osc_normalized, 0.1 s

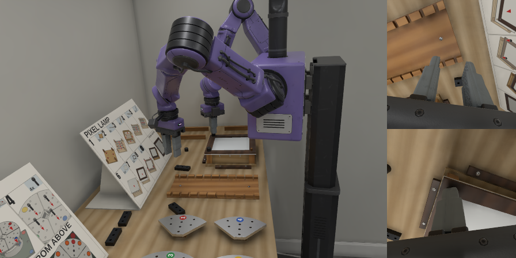R 329 -115 89, 1 0 -100, -77 -64 -1, 0. L 378 220 130, 1 0 -100, 94 -34 1, 34. Base. Camera -40 1061 531, 35 -88 -33, -94 -34 -8

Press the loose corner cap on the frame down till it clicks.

[0.000, 0.000, 0.000, 0.000, 0.000, 0.000, 0.89, 0.000, 0.000, 0.000, 0.000, 0.000, 0.000, 0.28, 0.000, 0.000, 0.000]
